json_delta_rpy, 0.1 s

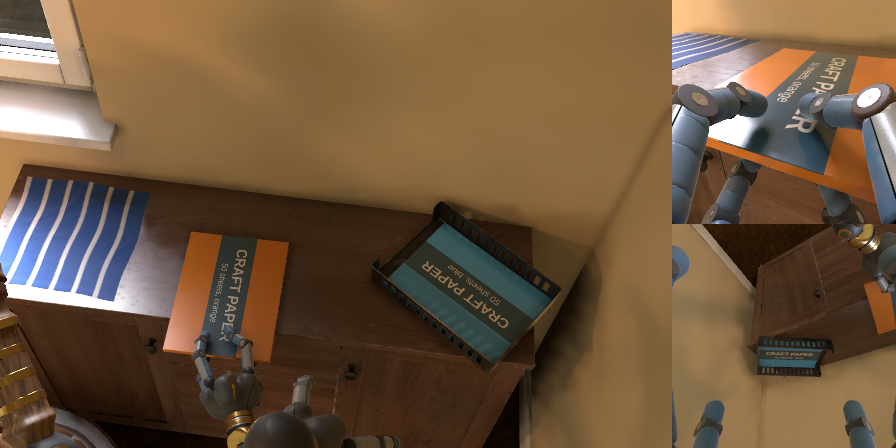R 752 -89 443, 15 31 -94, -28 92 26, 195, tips 0 -110 179, 109 0 179, 0 109 179, -109 0 179. L 503 287 4, -40 91 -3, 64 31 71, 46, tips 0 32 179, 33 0 179, 0 -34 179, -35 0 179. Camera 768 -505 1632, -3 57 -82, 99 12 5

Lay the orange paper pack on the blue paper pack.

{"left": {"grip": 0.19, "thumb": {"thumb_x": 0.0, "thumb_y": -2.9, "thumb_z": 0.0}, "index": {"index_x": -1.4, "index_y": 0.0, "index_z": 0.0}, "middle": {"middle_x": 0.0, "middle_y": 2.0, "middle_z": 0.0}, "ring": {"ring_x": 1.1, "ring_y": 0.0, "ring_z": 0.0}}}
